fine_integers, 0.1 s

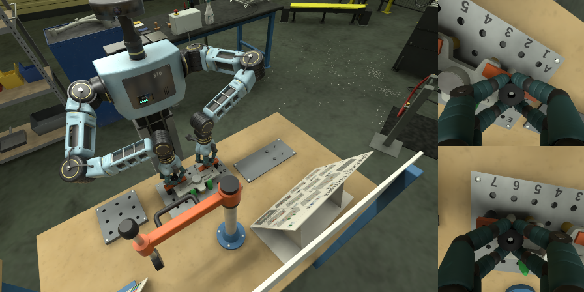R 389 -79 101, 0 0 -100, -17 99 0, 1, tips 21 -7 127, 19 10 129, -19 8 128, -19 -9 128. L 388 80 102, 1 0 -100, -47 88 -1, 1, tips 20 8 128, 19 -10 129, -19 -9 129, -19 10 129. Base. Camera 939 -170 862, -58 33 -74, 54 84 -5
38877,-7936,10117,-2714,31294,32,76,2096,-713,12676,1857,983,12878,-1857,758,12820,-1857,-906,12843,38798,7967,10239,-7665,30407,-65,142,2034,770,12779,1857,-992,12911,-1857,-854,12881,-1857,996,12933,0,0,0

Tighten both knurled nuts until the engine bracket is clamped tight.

38769,-8116,10369,-475,31406,-6,0,1878,1062,11569,1857,-2425,10324,-1857,-2492,10332,-1857,2349,10332,38678,7961,10583,-5585,30855,-22,0,1827,-943,11832,1857,2011,10811,-1857,2057,10844,-1857,-2129,10788,-23,11,0
